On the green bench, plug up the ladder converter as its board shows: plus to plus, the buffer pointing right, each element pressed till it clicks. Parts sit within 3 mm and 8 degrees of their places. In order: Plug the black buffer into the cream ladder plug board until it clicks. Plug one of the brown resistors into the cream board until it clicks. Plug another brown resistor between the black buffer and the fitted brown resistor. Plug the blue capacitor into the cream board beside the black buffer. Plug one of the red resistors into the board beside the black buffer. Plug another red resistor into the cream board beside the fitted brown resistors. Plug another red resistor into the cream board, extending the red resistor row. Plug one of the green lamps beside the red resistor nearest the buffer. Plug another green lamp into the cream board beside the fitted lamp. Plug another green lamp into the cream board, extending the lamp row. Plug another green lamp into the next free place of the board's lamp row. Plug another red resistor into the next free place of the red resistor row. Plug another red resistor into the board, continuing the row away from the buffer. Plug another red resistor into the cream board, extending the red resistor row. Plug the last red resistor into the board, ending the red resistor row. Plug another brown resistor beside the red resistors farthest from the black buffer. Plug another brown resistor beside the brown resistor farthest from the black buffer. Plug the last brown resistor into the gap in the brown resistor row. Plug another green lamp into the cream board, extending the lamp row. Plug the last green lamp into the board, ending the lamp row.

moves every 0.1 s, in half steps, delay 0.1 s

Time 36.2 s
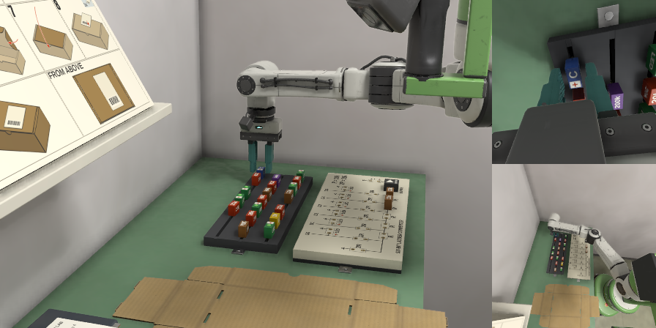C517 R508630644500600500597500474029e574565589

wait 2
R502498501500500500471
hold
R500500500
hold
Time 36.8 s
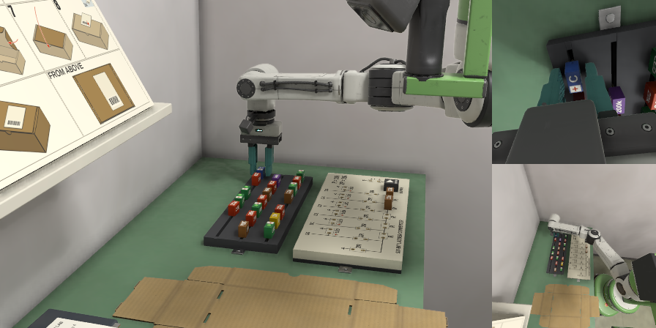C517 R508632644500600500597500474029e574566589

hold
hold
hold
hold
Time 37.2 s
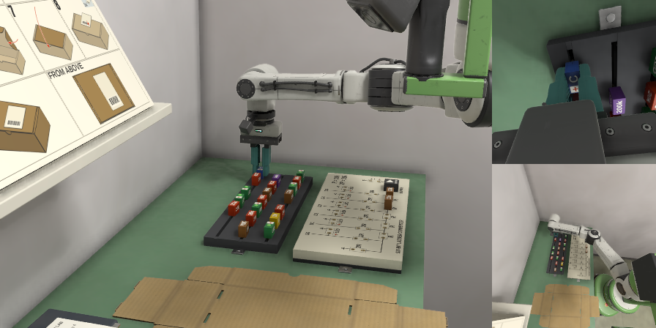C517 R508632644500600500597500474015e573566589

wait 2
R500478500
R503456499
R515440498500492500500e526468511
R532442494500478500500e548468513
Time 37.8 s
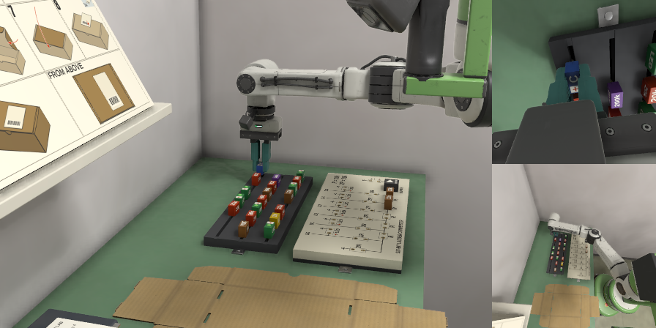C517 R508627644500600500597500474015e574564589

R563458489500458500500e581480514
R591476485500442500500e605492512
R611490483498430499500e623498502
R619496481498422499500e626502492
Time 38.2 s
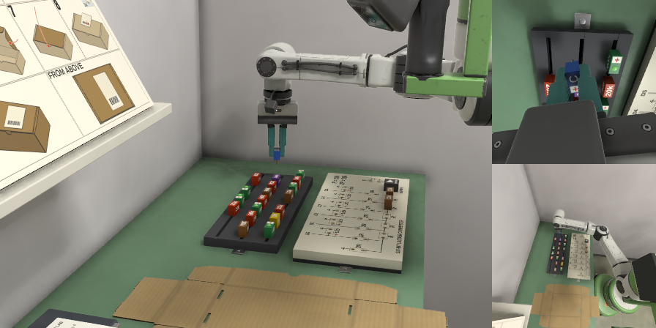C517 R520618642500600501600500502015e591560592

R625500480498418499500e624502484
R627502479498418499500e622496476
R627502479498418499500
R625502480498418499500
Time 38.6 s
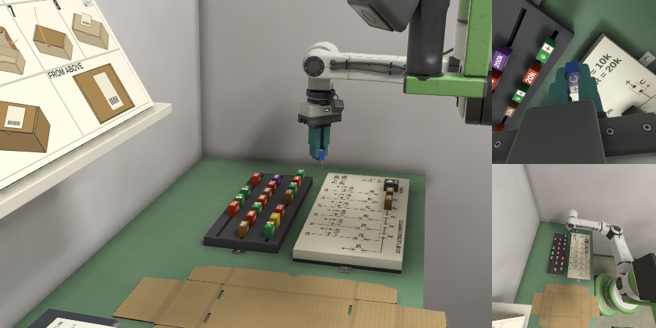C517 R546618637500600501582500557015e617560589

R615508481498424499500
R602516482498432499500e579500462
R576528487498450499500
R546534493500470500500
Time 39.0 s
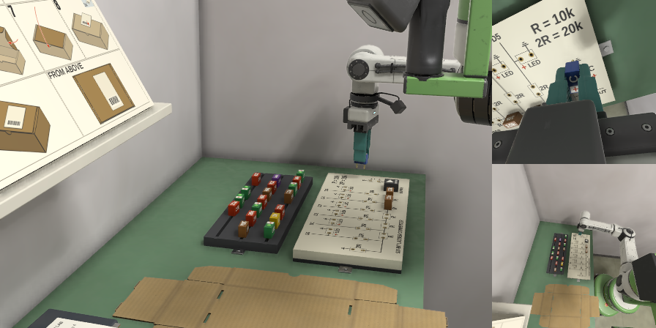C517 R570620633500600500540500592015e638560580

R521524496500486500500
R505508499
hold
R500500500501500498500
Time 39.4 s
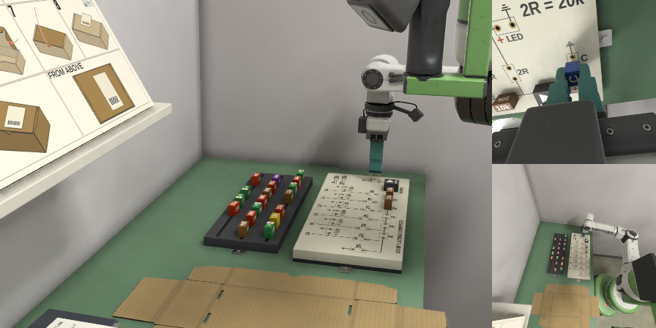C517 R577625632500600500526500596015e643562577

hold
R500498500500500500500
R500500500
R500508500
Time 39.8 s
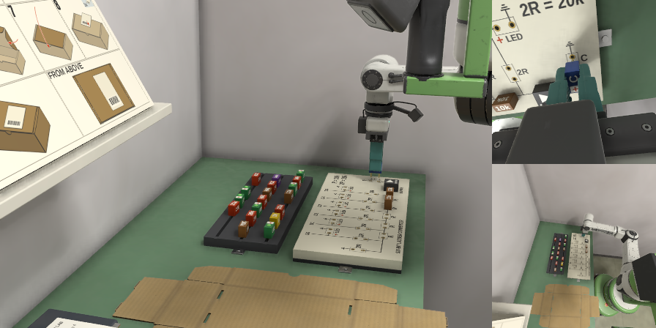C517 R577624632500600500526500596015e643562577

R500516500
R498520499
R498522499
R500524500
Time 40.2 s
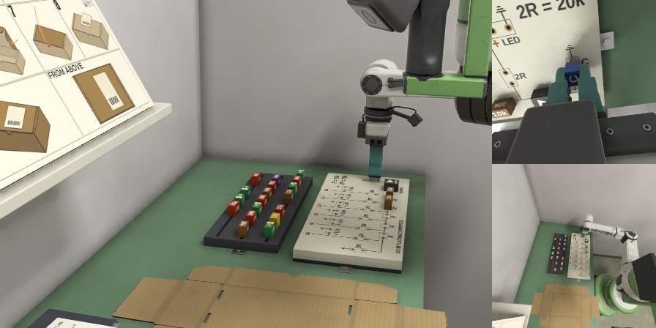C517 R576628632500600500526500596015e642564577

R500524500
R500526500
R501534498
R501528498
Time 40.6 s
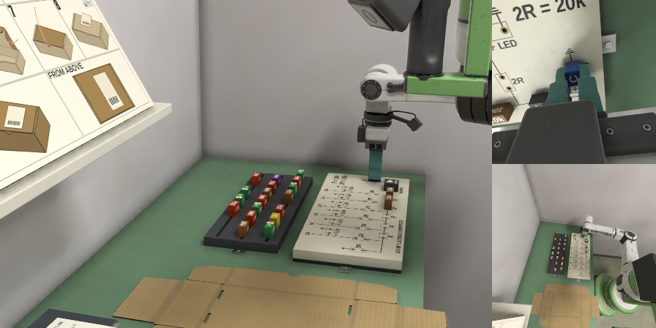C517 R576630632500600500526500596015e642566577

R500518500e500502500
R500508500
R500498500
R500496500
